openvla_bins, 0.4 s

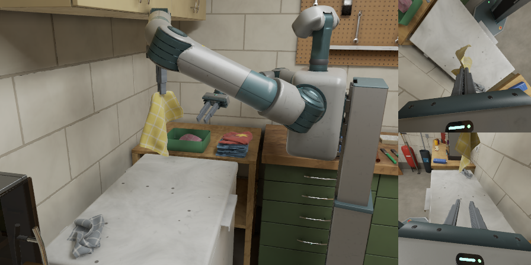R 16 -64 1559, -49 69 -53, -83 -18 53, 29. L -141 -158 1243, -1 95 30, 66 23 -72, 2. Base. Camera 665, 1 -95 -30

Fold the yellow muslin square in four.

128 128 128 128 128 128 58 128 128 128 128 128 128 7 128 128 128
